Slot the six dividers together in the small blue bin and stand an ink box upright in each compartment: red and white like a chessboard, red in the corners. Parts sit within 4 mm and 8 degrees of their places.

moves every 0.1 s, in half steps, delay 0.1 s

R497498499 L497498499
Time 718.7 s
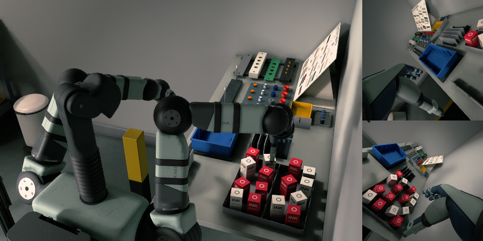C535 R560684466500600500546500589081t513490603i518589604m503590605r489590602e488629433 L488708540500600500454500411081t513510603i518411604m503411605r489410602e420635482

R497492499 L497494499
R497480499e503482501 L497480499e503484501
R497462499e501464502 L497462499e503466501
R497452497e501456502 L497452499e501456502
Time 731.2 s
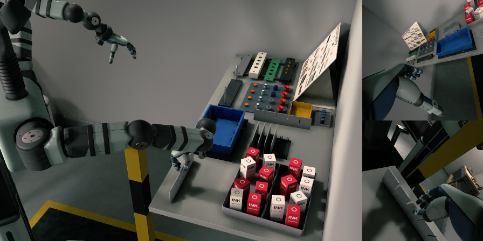C535 R490752521504600496402505520010t513528605i518551606m503551605r490551602e459684488 L433682614500600500408500460081t513510603i518411604m503411605r489410602e343623614

R496518499
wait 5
R497498497
hold
hold
hold
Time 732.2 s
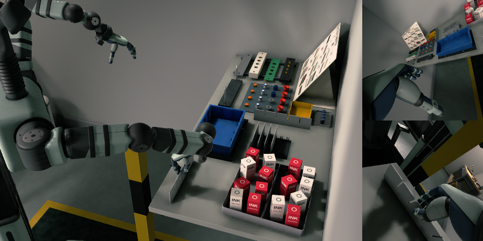C535 R490755521504600496402505520010t513528605i518551606m503551605r490551602e459687488 L433682614500600500408500460081t513510603i518411604m503411605r489410602e343623614

Rt500504500i500495499m500497500r500496500
Rt500505500i500493499m500495500r500494500
Rt500505500
Rt500505500i500495500m500495500r500494500
Rt500500499i500501500m500495500
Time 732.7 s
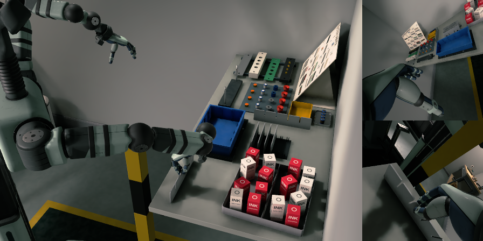C535 R490755521504600496402505520002t513531605i518546605m503546605r490546602e459687488 L433682614500600500408500460081t513510603i518411604m503411605r489410602e343623614

Rt500507497i500496498m500499499r500495500
Rt501513494i499493496m500499498
Rt502518493i499490496m500498498
Rm500497498r501497498
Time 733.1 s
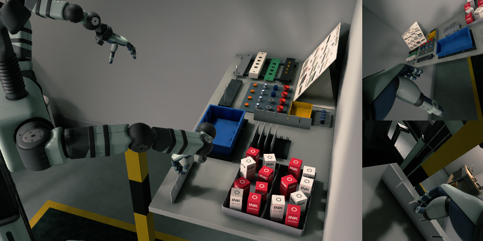C535 R490755521504600496402505520000t513533604i518545605m503544604r489542603e459687488 L433682614500600500408500460081t513510603i518411604m503411605r489410602e343623614

Rt501515494
Ri499489495
hold
hold
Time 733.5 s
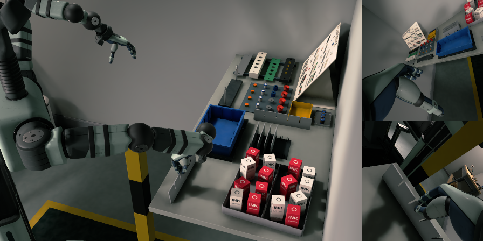C535 R490755521504600496402505520000t513534604i517546605m503544604r490541602e459687488 L433682614500600500408500460081t513510603i518411604m503411605r489410602e343623614

hold
R495492497
R495478497
R497468497
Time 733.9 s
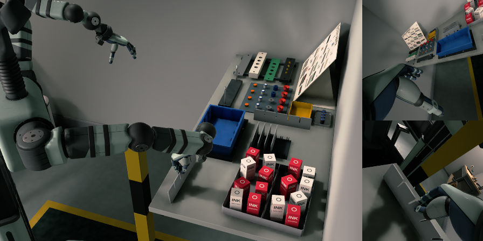C535 R490754521504600496402505520000t513534604i517546605m503544604r490541602e459687488 L433682614500600500408500460081t513510603i518411604m503411605r489410602e343623614

R497464497
R497452497
R496436499
R496424499
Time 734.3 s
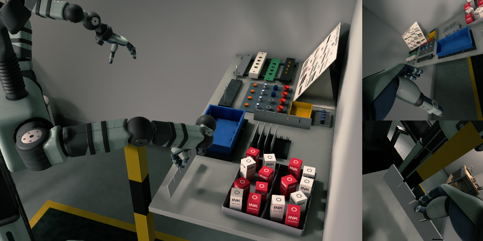C535 R491745520504600496402505520000t513534604i517546605m503544604r490541602e459680487 L433682614500600500408500460081t513510603i518411604m503411605r489410602e343623614

R496420499
R495430497e494452489
R495446497e492460494
R497468499
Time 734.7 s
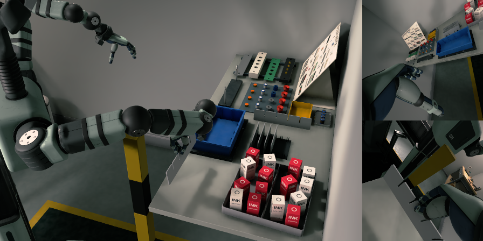C535 R490731521504600496402505520000t513534604i517546605m503544604r490541602e458669484 L433682614500600500408500460081t513510603i518411604m503411605r489410602e343623614

R497486499t500514494m501498499
hold
hold
hold
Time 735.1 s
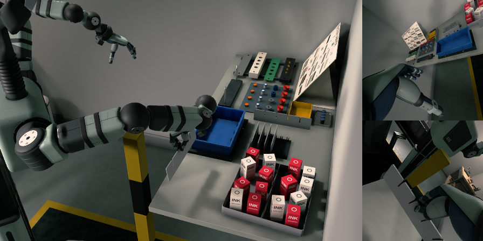C535 R490727521504600496402505520000t513534604i517546605m504544604r490541602e457666484 L433682614500600500408500460081t513510603i518411604m503411605r489410602e343623614

R492488520500502500500
R487474544500504500500
R482462567499508498500e490484533
R477454579499510498500e486480540
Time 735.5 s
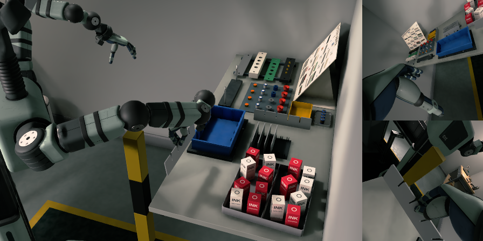C535 R489723527504600496403505522000t513534604i517546605m504544604r490541602e457665486 L433682614500600500408500460081t513510603i518411604m503411605r489410602e343623614

R473448586500512500500e484482543
R473444586500512500500e483488545
R471440581500510500500e479486547
R467432574500510500500e476480543
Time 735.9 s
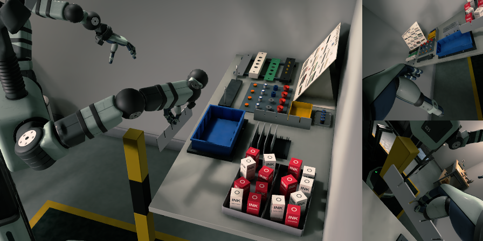C535 R484712546504600495405505530000t513534604i517546605m504544604r490541602e453660494 L433682614500600500408500460081t513510603i518411604m503411605r489410602e343623614

R458424558502508499500e474464529
R450416535e472450511
R448412502e474438485
R447414471500496500500e473430462
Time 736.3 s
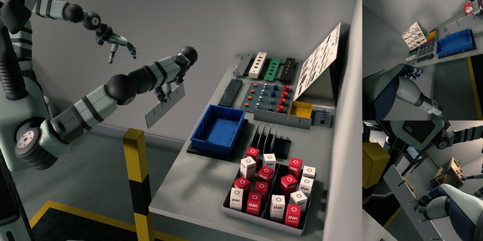C535 R476696557504600496406505535000t513534604i517546605m504544604r490541602e448651500 L433682614500600500408499460081t513510603i518411604m503411605r489410602e343623614

R451424444500494500500e473428443
R453432427500490500500t500513495i500488495m500499500
R457438417500488500500
R458444415500488500500
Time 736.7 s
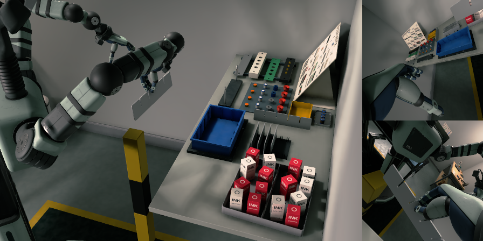C535 R465680546504600496405505529000t513534604i517546605m504544604r490541602e441635488 L433682614500600500408500460081t513510603i518411604m503411605r489410602e343622614

R460448416500490500500
R464452419498490501500
R471462436498490501500
R480476456
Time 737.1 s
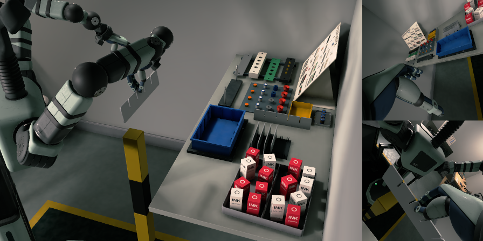C535 R457669528505600497403505522000t513534604i517545605m504544605r490541602e434626472 L433682614500600500408500460081t513510603i518411604m503411605r489410602e343623614

R489488478
R496496493500498500500
hold
hold
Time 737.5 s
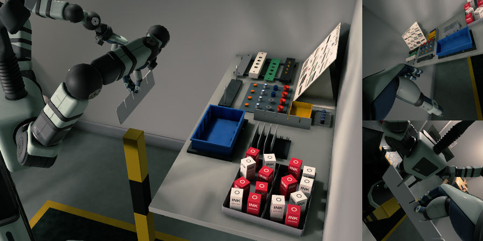C535 R455667525505600497402505520000t513534604i517545605m504544605r490541602e431624467 L433682614500600500408500460081t513510603i518411604m503411605r489410602e343623614

B501501500
R497498497 B505505500
B513512499
B523521498
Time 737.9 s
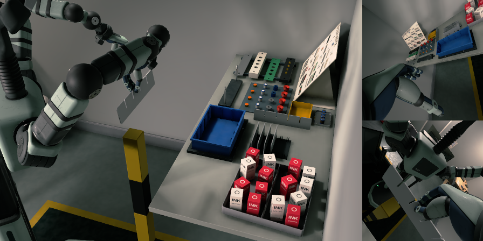C535 R456667525505600497402505520000t513534604i517545605m504544605r490541602e432624468 L434682615500600500408500460081t513510603i518411604m503411605r489410602e344623615

B531528497
B538535497
R501500508498500501500 B543540496
B547542496
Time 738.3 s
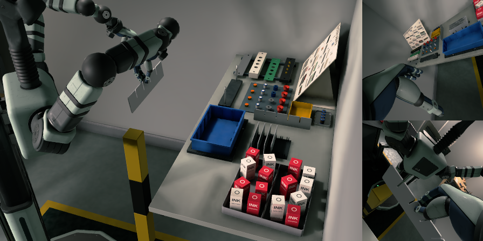C535 R464667543505600497402505520000t513534604i517545605m504544605r490541602e439625483 L443682632499600500408499461081t513510603i518411604m503411605r489410602e351623630

B547543496
Rr500499499 B546542496
B542539496
B538534496
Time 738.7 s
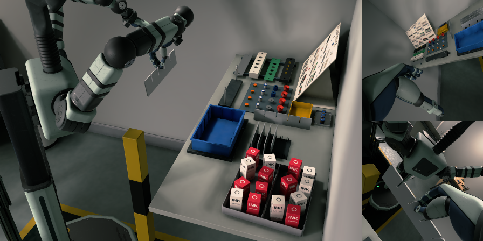C535 R476667567504600496403505522000t513534604i517545605m504544605r490541602e449625507 L456683656499600500407499462081t513510603i518411604m503411605r489410602e364623655

B531528497
B522520498
B512511499
B506504499
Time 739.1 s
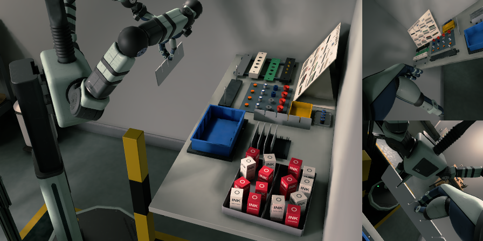C535 R483667580504600496403505522000t513534604i517545605m504544605r490542602e456624522 L463683670499600499407499463081t513510603i518411604m503411605r489410602e372622672

B507503497
B514505493
B523509489
B532512485
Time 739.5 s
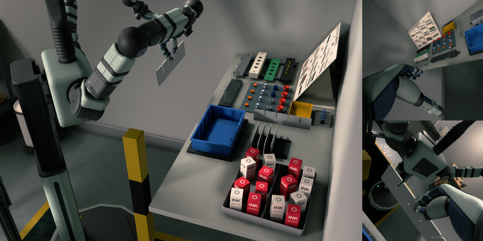C535 R485666580505600497403506524000t513534604i517545605m504544605r490542602e459624525 L466681670500600500407500464081t513510603i518411604m503411605r489410602e376622675

B539515482
B545516479
B549517477
B552518476
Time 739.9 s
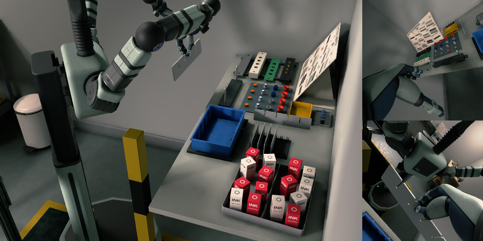C535 R501667588504600495405505529000t513534604i517545605m504544605r490542602e470625532 L488683680499600500405499470081t513510603i518411604m503411605r489410602e395623686

B553519475
B553519475
B552519475
B549518477
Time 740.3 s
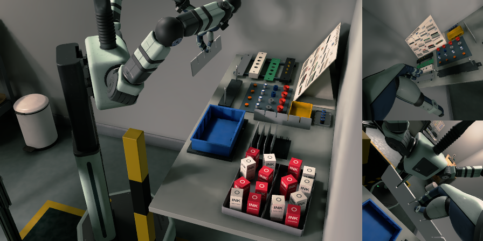C535 R520667594504600495407505536000t513534604i517545605m504544605r490542602e484625541 L513682686500600500403500477081t513510603i518411604m503411605r489410602e421623700

B544516479
B538514482
B531511485
B523508489
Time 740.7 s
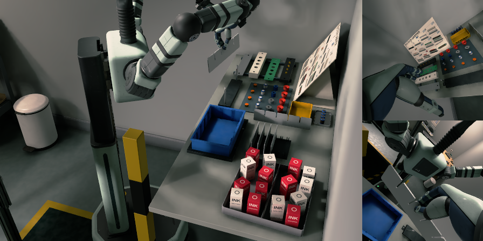C535 R536667599503600495409505542000t513534604i517545605m504544605r490542602e497624548 L535683691499600500402499483081t513510603i518411604m503411605r489410602e444623711

B514505493
B506503498
hold
hold
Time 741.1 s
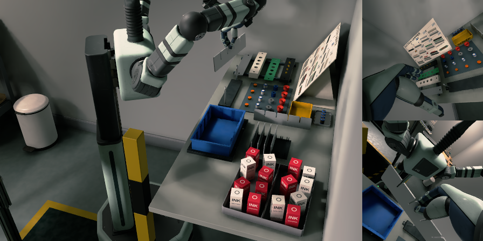C535 R540667600503600495410505543000t513534604i517545605m504544605r490542602e502624550 L541682692499600500401499484081t513510603i518411604m503411605r489410602e453623714

hold
hold
hold
hold
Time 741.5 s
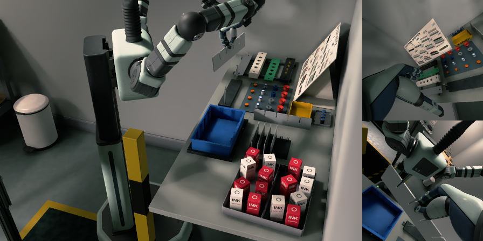C535 R540667600503600495410505543000t513534604i517545605m504544605r490542602e502625550 L540682692500600500401500484081t513510603i518411604m503411605r489410602e453623714

hold
hold
hold
R492522494501498502500
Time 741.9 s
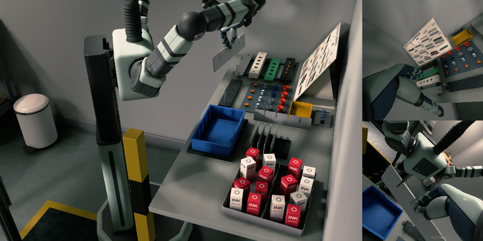C535 R539667600503600495410505543000t513534604i517545605m504544605r490542602e502624550 L540682692500600500401500484081t513510603i518411604m503411605r489410602e453623714

R487550492501494504500
R481576487499490504500
R476592485499488504500
R472600484500488506500
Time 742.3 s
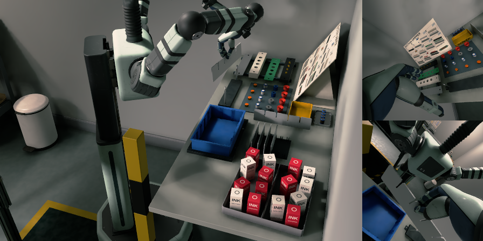C535 R537679598501600495408503539000t513534604i517545605m504544605r490542602e501624550 L541682692499600500401499484081t513510603i518411604m503411605r489410602e453623714

R472602484500488506500
R472604484500488506500t502514495i500490496r500499499
R472604484501488508500
R474604483501488508500
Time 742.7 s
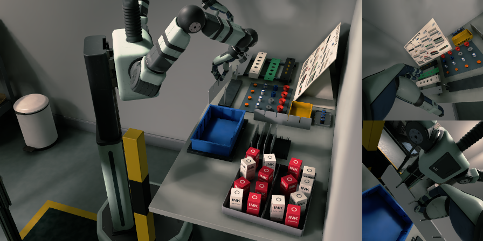C535 R531702595496600495405498530000t513534604i517545605m504545605r489542602e502622560 L540682692500600500401500484081t513510603i518411604m503411605r489410602e453623714

R474604483500488506500e530524562
R474600485501488504500
R477594486501490504500
R484574490
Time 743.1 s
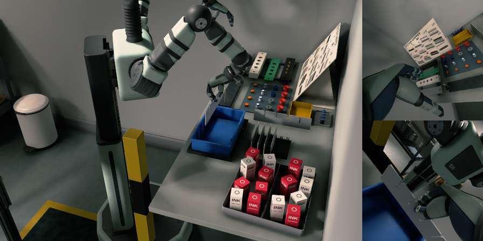C535 R525724592492600495403493521000t513534604i518546605m504545605r489543602e508627573 L540682692500600500401500484081t513510603i518411604m503411605r489410602e453623714

R492550494500498500500
R497526497
hold
R497498499500500500500
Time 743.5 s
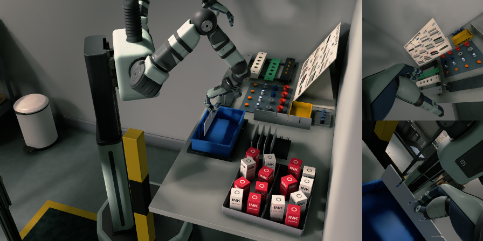C535 R524734591491599495402492520000t513534604i518546605m504545605r489543602e513633579 L540682692500600500401500484081t513510603i518411604m503411605r489410602e453623714

R497498499
hold
R501504497500502500500
R503508497498504501500
R503510497
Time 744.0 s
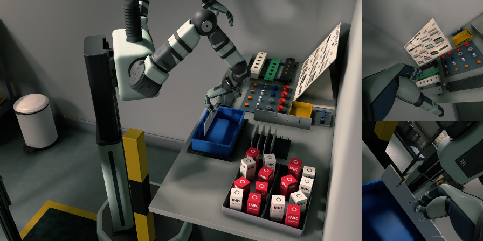C535 R524734591491599495402492520000t513534604i518546605m504545605r489543602e514633579 L540682692500600500401500484081t513510603i518411604m503411605r489410602e453623714

R499510498
R497510499
R497510499
R500510500
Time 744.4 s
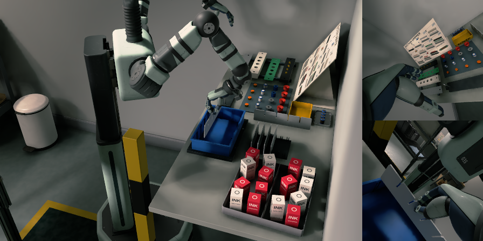C535 R525736591490599494403492522000t513534604i518546605m504545605r489543602e515635579 L540682692500600500401500484081t513510603i518411604m503411605r489410602e453623714

R500510500
R498508501
R498508501501500497500
R498506501503500497500
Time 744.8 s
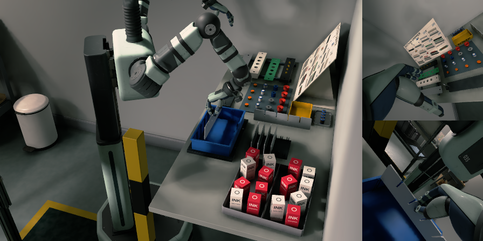C535 R525739591490599494403492522000t513534604i518546605m504545605r489543602e516637580 L540682692500600500401500484081t513510603i518411604m503411605r489410602e453623714

R497506499506500498500
R497508497506500498500
R499510496506500498500t500513495m499498499r500499500
R499508496506500498500
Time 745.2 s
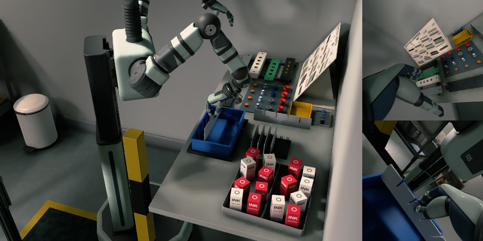C535 R525741591492600497403493521000t513534604i518546605m504545605r489543602e517637579 L540682692500600500401500484081t513510603i518411604m503411605r489410602e453623714

R497504499
hold
hold
hold
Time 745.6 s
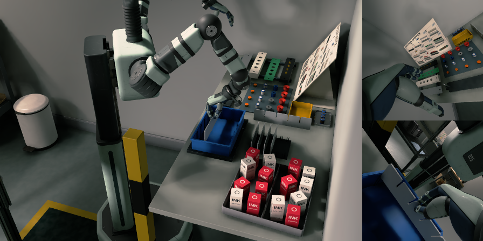C535 R525742591493600500403493521000t513534604i518546605m503545605r489543602e517638579 L540682692500600500401500484081t513510603i518411604m503411605r489410602e453623714

hold
hold
R501500497
hold
hold
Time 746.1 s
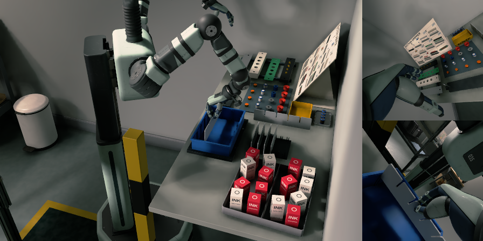C535 R525742591493600500403493521000t513534604i518546605m503545605r489543602e517638579 L540682692500600500401500484081t513510603i518411604m503411605r489410602e453623714

hold
R497518497501500497500
R494538496503500495500
R497546497503500495500
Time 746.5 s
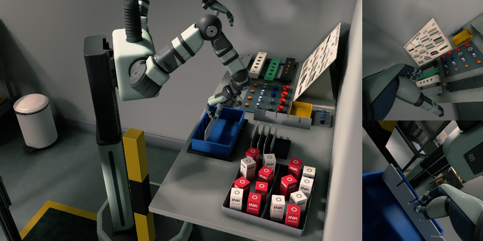C535 R525744591493600500402494521000t513534604i518546605m503545605r489543602e518639579 L540682692500600500401500484081t513510603i518411604m503411605r489410602e453623714

R499544498
R497534499
R497522499
R497510499
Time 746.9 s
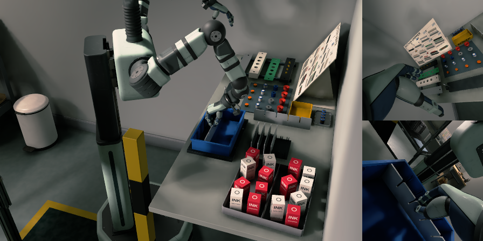C535 R525752591495600501402495521000t513534604i518546605m503545605r489543602e522645581 L540682692500600500401500484081t513510603i518411604m503411605r489410602e453623714

hold
hold
hold
Rt500509497i499491497m500499500
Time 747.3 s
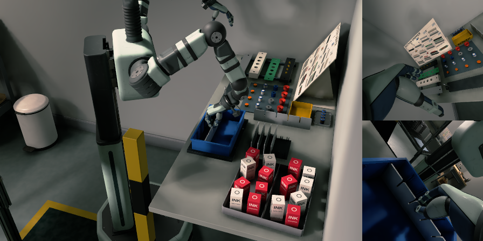C535 R525754591496600501402496521000t513534604i518546605m503545605r489543602e522645582 L540682692500600500401500484081t513510603i518411604m503411605r489410602e453623714

Rt500503499i500497499m500499500
Rt500499500i500501500m500501500r500501500
hold
Rt500499500i500501500m500501500r500502500
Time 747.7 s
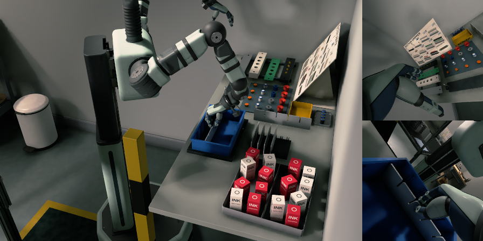C535 R525754591496600501402496521001t513533604i518547606m503545605r489543602e522645582 L540682692500600500401500484081t513510603i518411604m503411605r489410602e453623714

Ri500501500m500502500r500502500
Rt500497500i500503500m500503500r500504500
Ri500504500m500504500
Ri500503500r500503500
Rt500498500i500501500r500505500
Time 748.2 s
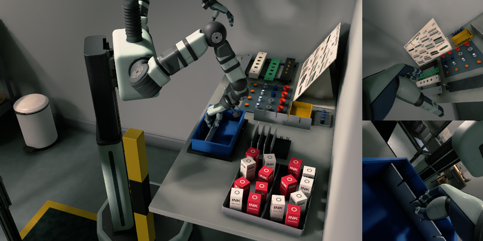C535 R525754590496600501402495521006t513531604i518550605m503548605r489547602e522646582 L540682692500600500401500484081t513510603i518411604m503411605r489410602e453623714

Rr500504500
Rm501501500
Rt500499500
hold
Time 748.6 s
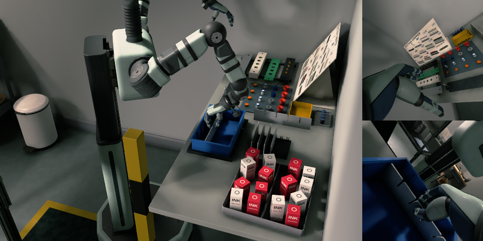C535 R525754590496600501402495521009t513529604i518551605m503550605r489551602e522646582 L540682692500600500401500484081t513510603i518411604m503411605r489410602e453623714

R497496499
R499476498
R499454498
R497438499
R500434500500502500500
